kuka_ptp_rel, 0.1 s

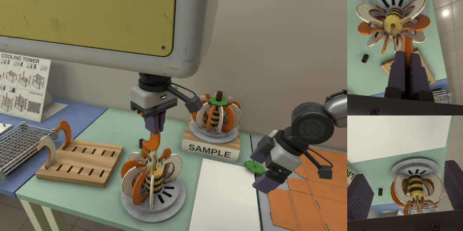R joints 60 76 -130 128 34 -29 -14, 181 -313 196, 0 34 -94, -100 0 0, 94. L joints 63 -1 -115 131 54 -92 17, 142 -37 300, 0 1 -100, -86 51 0, 6. Torso joints 671. Base. Camera -245 -170 577, 84 19 -52, 25 -97 6

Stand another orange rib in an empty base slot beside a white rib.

R: PTP_REL {A1 0.06, A2 0.07, A3 -0.05, A4 -0.02, A5 0.08, A6 0.02, A7 -0.12}
L: PTP_REL {A1 -1.38, A2 -2.35, A3 -2.47, A4 -4.02, A5 -1.62, A6 1.96, A7 -3.83}
L: GRIP(0.2)
